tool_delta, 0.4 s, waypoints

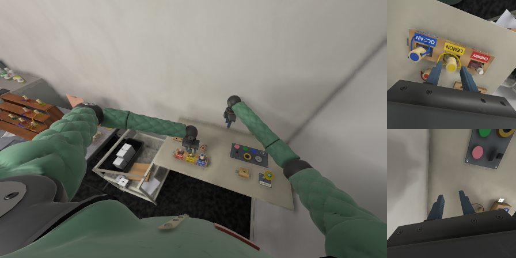R 264 733 681, 0 100 0, 9 0 -100, 36. L -18 802 482, 0 100 0, -97 0 25, 44. Base. Camera 904, 0 76 65, 100 0 0

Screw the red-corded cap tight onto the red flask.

R500500500 L477480475499500473506 B500500500
